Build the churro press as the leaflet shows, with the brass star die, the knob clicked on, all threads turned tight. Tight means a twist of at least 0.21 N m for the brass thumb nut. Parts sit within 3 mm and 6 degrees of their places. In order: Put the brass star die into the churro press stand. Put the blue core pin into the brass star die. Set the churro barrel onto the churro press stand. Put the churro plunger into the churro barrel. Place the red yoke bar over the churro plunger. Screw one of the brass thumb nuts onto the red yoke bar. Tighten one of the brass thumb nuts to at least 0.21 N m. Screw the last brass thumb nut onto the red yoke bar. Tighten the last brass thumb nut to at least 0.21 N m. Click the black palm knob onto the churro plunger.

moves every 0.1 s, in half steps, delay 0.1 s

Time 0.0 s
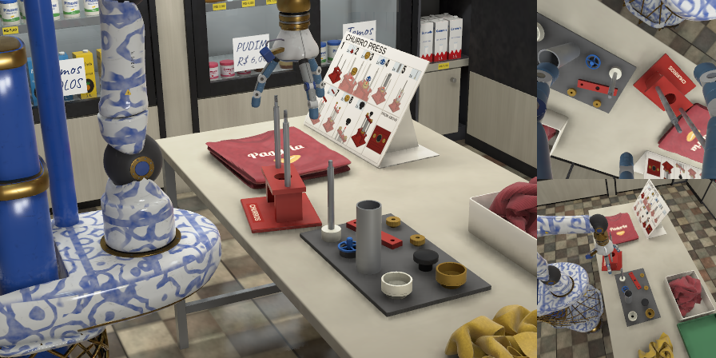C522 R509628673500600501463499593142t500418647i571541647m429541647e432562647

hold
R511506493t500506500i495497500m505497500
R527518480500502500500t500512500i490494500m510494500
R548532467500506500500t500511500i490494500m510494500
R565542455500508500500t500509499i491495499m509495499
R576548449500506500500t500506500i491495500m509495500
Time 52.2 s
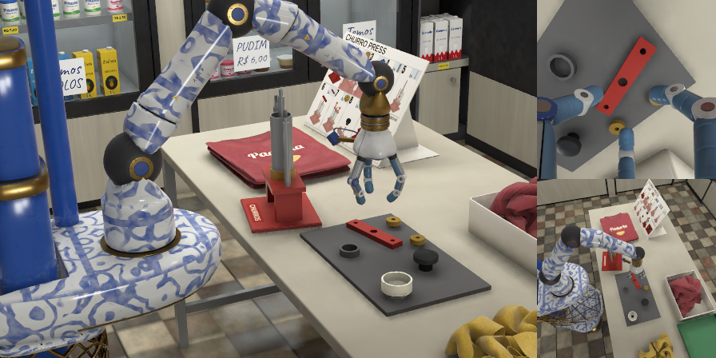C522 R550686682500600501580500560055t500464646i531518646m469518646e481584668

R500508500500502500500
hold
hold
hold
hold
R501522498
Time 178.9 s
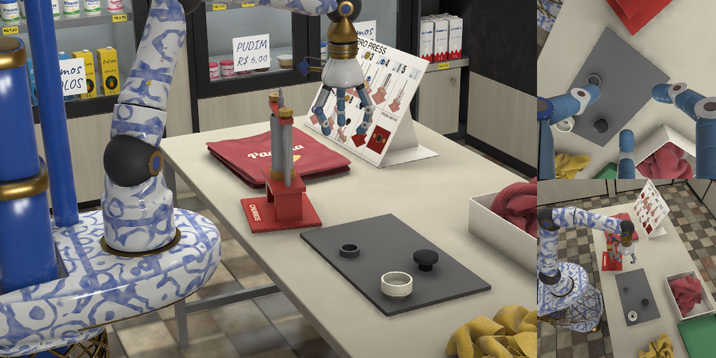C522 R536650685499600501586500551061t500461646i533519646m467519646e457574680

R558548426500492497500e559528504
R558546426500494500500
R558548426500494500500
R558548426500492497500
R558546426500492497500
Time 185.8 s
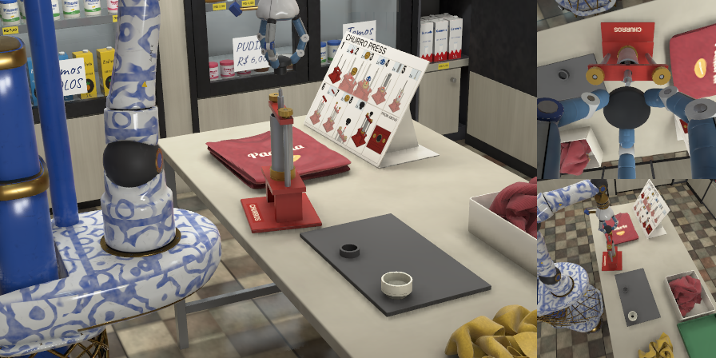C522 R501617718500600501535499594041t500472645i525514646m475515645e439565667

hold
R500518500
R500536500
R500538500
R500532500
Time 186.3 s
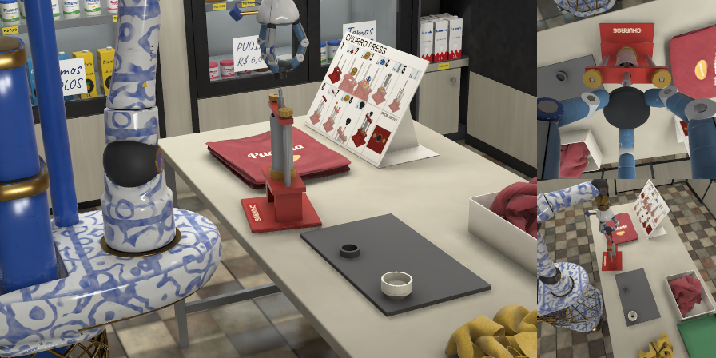C522 R502622718500600501535499594041t500472645i525514646m475515645e439565667

R498526499
R500520497
R501512498
hold
Rt500523490i468482481
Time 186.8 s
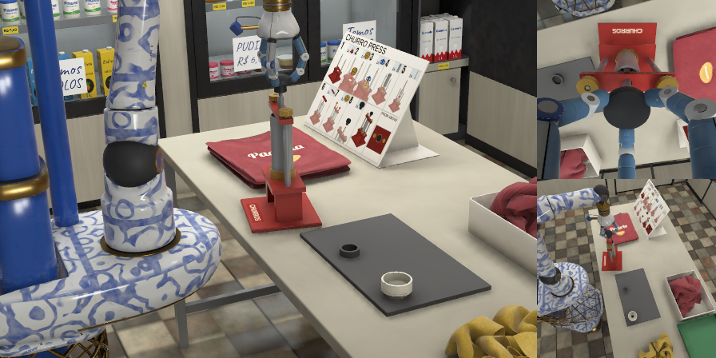C522 R502628718500600501535499594041t500472645i525514646m475515645e439565667

hold
hold
R500506500
R500514500
R498516499e494502508
R498516499e495502506
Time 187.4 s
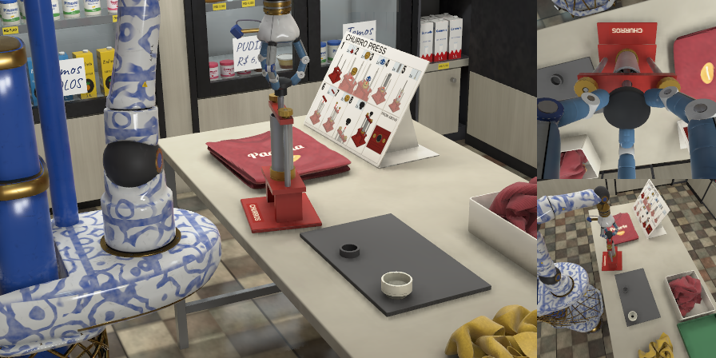C522 R502630718500600501535499594041t500472645i525515646m475515645e438565667

R499518502e499500504
R502524501
Rt500523489i469482481m530483483
hold
R502522501
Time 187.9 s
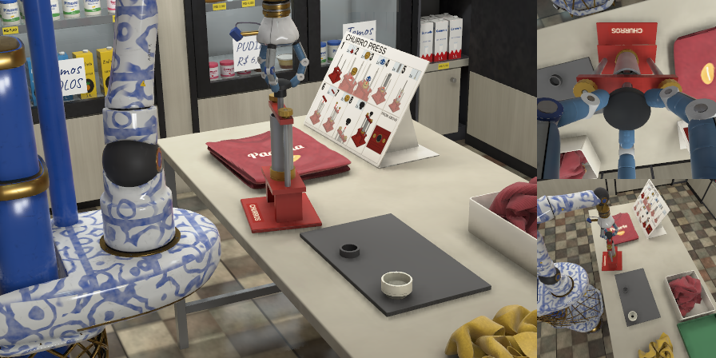C522 R501631718500600501535499594041t500472645i525515645m475515645e438565668

hold
R502518501
R502506501
R500492500
R500478500
R500466500
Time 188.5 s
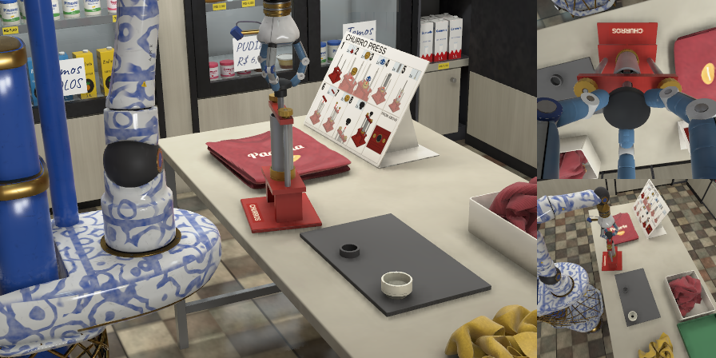C522 R502629718500600501535499594041t500472645i525514645m475514645e438565667

R500466500
R500470500
R500480500
hold
hold
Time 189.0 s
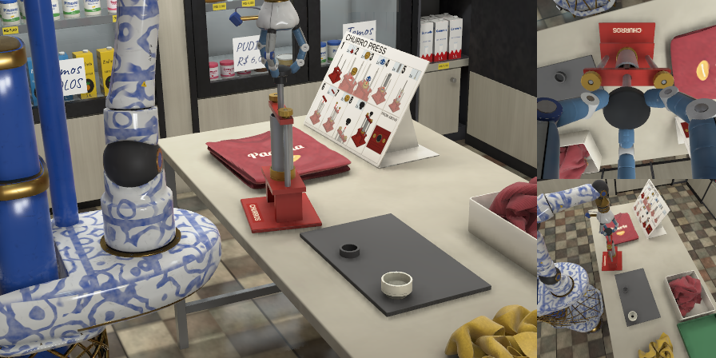C522 R502623718500600501535499594041t500472645i525514645m475514645e438565667

hold
R499516502
R497532503
R497534503
R497530500
R497518500
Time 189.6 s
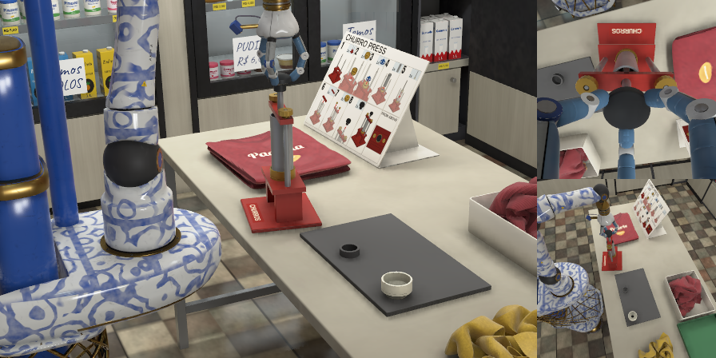C522 R501629719500600501535500594041t500472645i525514645m475514645e438565668

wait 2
R500502500t500518493i476486488m523487489
Rt500506498i491495497m509495497
Rt500499500i500500501m500500501
Rt500499500i501500500m499501500
Rt500499500i501501500m499501500
Rt500498500i501501500m499501500
Rt500495500i505503500m496503500
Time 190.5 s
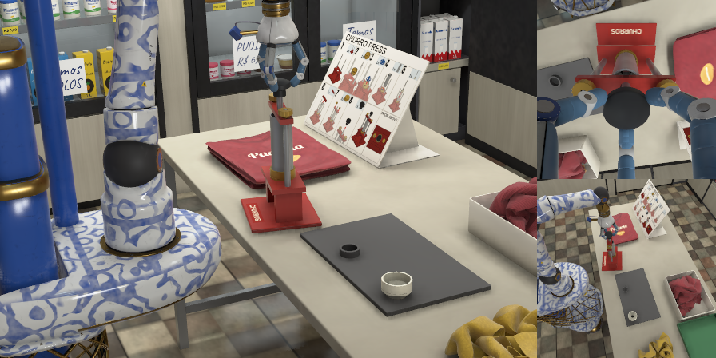C522 R501631719500600501535499594047t500469645i527516646m472516646e438565667

Rt500492501i507504500m494504500
R500500500t500494501
Rt500497501
Ri501501501m499501501
hold
hold
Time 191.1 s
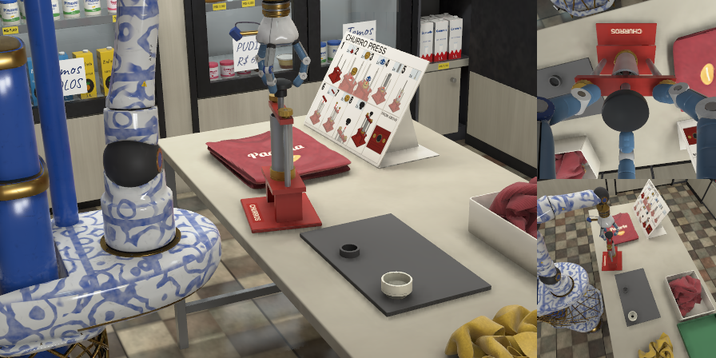C522 R501631719500600501535499594062t500461646i534520647m466520646e438565667

R500476500t500493500i505503500m495503500
R497450500t500488501i510506500m490506500
R484426497t500483501i515508500m485508500
R468414494t500486500i513507500m487507500
R446420489
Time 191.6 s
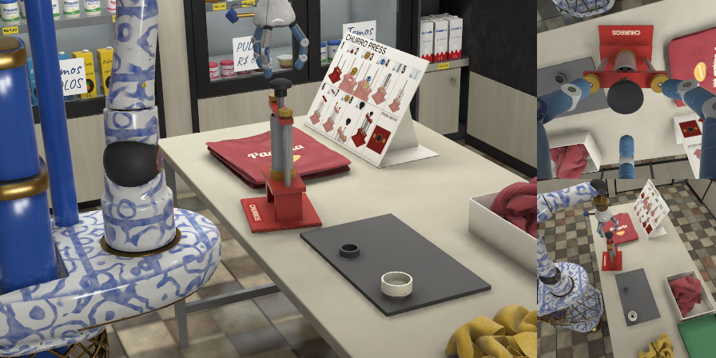C522 R497616718500600501535499594092t500445647i547527647m453527647e438564664

R432436488
R438454490t500499500
R457470493
R477486496
hold
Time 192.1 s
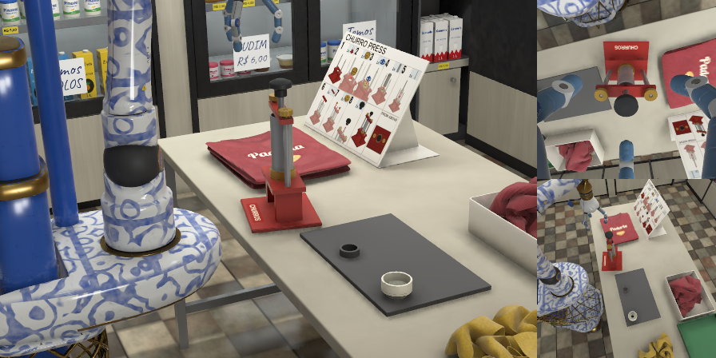C522 R484605716500600501535499594100t500442647i550529647m450529647e435563654

hold
hold
hold
hold
hold
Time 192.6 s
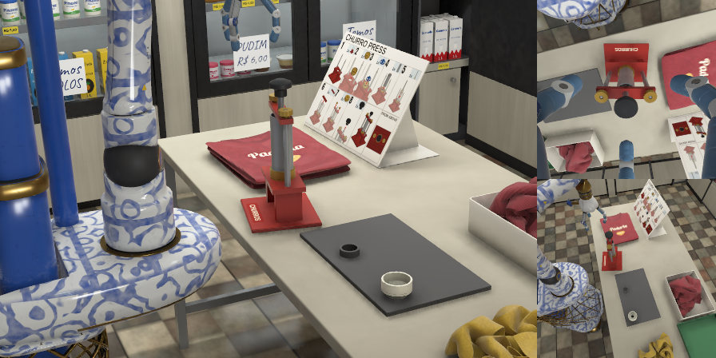C522 R484605716500600501535500594100t500442647i550529647m450529647e435563654

hold
hold
hold
hold
